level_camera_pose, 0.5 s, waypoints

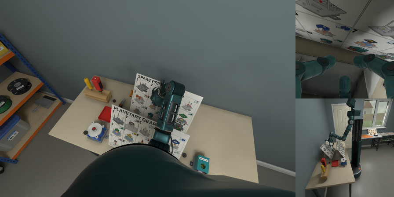R 69 668 399, 4 100 4, 77 0 -64, 33, tips 0 -25 152, 21 12 152, -21 12 152. Base. Camera 861, 0 82 57, 100 0 0
R517667350504600504577500436033t500500500i500500500m500500500 B500500500

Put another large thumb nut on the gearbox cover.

R558669328502600499551499414033
